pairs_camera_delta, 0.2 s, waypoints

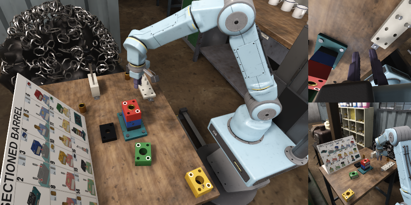R -74 -74 854, -8 69 72, 43 -63 65, 18. Base. Camera 667, 7 -69 -72

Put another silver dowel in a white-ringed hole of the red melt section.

position x=+7 y=-36 z=+92 rotation rx=+0.1 ry=+0.2 rz=-0.1
